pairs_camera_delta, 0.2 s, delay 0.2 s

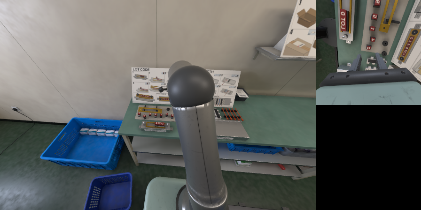R 105 5 729, 1 71 70, -18 -69 70, 42. Camera 652, 0 -71 -70

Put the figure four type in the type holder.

position x=-36 y=+34 z=+59 rotation rx=+0.2 ry=+8.5 rz=+8.7
